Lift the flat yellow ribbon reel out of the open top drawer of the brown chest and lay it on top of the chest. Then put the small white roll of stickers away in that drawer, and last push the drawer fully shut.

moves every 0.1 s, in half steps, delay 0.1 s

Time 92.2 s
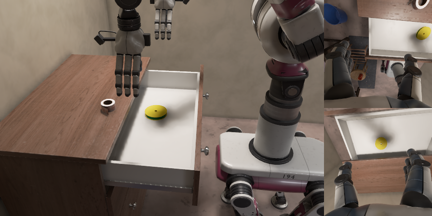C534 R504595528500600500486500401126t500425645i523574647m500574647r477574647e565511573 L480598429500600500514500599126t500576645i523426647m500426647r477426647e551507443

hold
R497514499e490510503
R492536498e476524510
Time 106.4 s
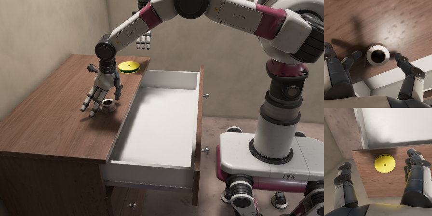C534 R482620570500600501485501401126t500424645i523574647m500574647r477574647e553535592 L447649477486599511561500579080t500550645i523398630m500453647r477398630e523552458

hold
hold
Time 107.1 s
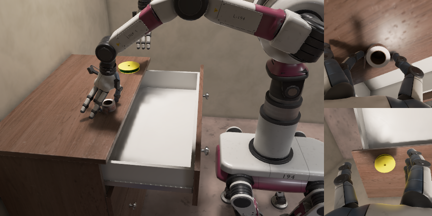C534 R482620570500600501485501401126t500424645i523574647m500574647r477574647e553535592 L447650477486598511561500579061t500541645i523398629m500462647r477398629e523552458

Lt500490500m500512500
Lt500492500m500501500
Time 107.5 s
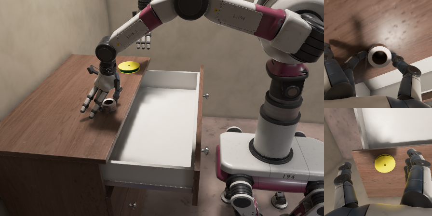C534 R482620570500600501485501401126t500424645i523574647m500574647r477574647e553535592 L447650477486598511561500579054t500537645i523398629m500465647r477398629e523552458

Lt500489497m500523494
Li500506505m500521495r500506505
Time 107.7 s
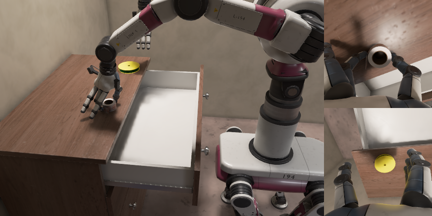C534 R482620570500600501485501401126t500424645i523574647m500574647r477574647e553535592 L447650477486598511561500579052t500537645i523402633m500468646r477402633e523552458

Lt500486498i500506505m500521495r500506505
Li500507505r500507505
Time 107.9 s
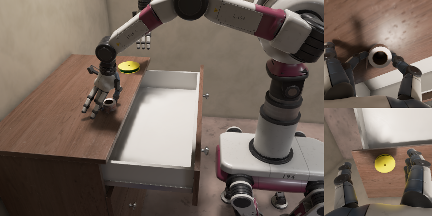C534 R482620570500600501485501401126t500424645i523574647m500574647r477574647e553535592 L447650477486598511561500579051t500537645i523404635m500469646r477404635e523552458

Li500507505r500507505
Li500506504r500506504
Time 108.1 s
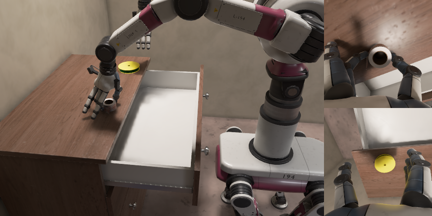C534 R482620570500600501485501401126t500424645i523574647m500574647r477574647e553535592 L447650477486598511561500579050t500537645i523409639m500469646r477409639e523552458

Lt500486497i500506504r500506504
L500496500
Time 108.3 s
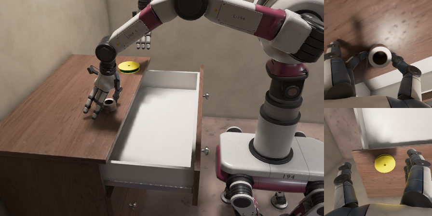C534 R482620570500600501485501401126t500424645i523574647m500574647r477574647e553535592 L447650477486598511561500579050t500537645i523412641m500469646r477412641e523552458

L500474500
L507450500
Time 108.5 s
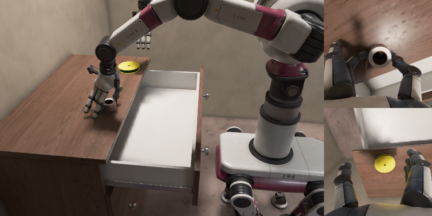C534 R482620570500600501485501401126t500424645i523574647m500574647r477574647e553535592 L447648477486598511561500579050t500536645i523415642m500469646r477415642e523551458

L532434502500504500500
L563436504500506500500
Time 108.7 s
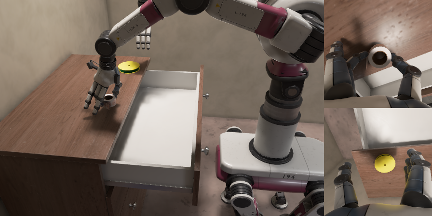C534 R482620570500600501485501401126t500424645i523574647m500574647r477574647e553535592 L450641477486598511562500579050t500536645i523415642m500469646r477415642e526544458

L589456504500508500500
L605484507499508498500
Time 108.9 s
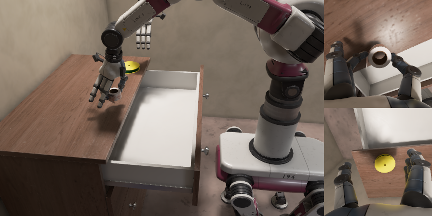C534 R482620570500600501485501401126t500424645i523574647m500574647r477574647e553535592 L459636477486598511564501577050t500536645i523415643m500469646r477415643e531533458

L612502507501510497500
L612510507501510497500
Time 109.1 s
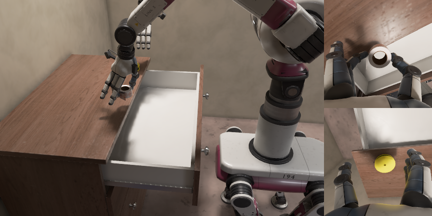C534 R482620570500600500485501401126t500424645i523574647m500574647r477574647e553535592 L470636478486598512566500575050t500536645i523415643m500469646r477415643e536526458

L606528506499510498500
L596550505499510498500
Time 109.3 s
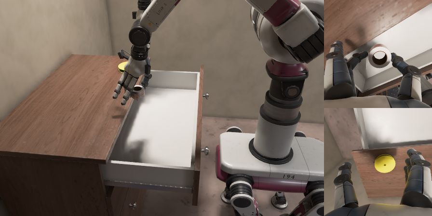C534 R482620570500600501485501401126t500424645i523574647m500574647r477574647e553535592 L481638479487598512569501572050t500536645i523415643m500469646r477415643e540521459

L580572505501510497500
L565588503502510499500
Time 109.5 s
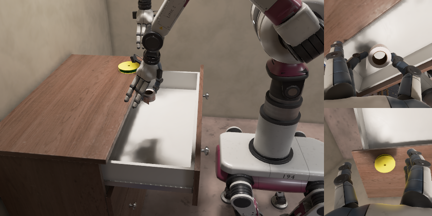C534 R482620570500600500485501401126t500424645i523574647m500574647r477574647e553535592 L490645480487598512572500570050t500536645i523415643m500469646r477415643e539522458

L549600503
L534606503500504500500
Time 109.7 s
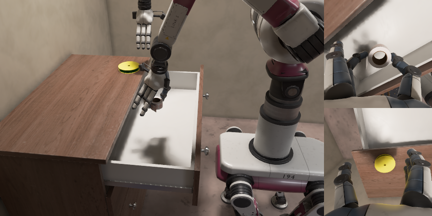C534 R482620570500600501485501401126t500424645i523574647m500574647r477574647e553535592 L495656480488598513573500568050t500536645i523415643m500469646r477415643e535527458

L520610502499504498500
L510610501
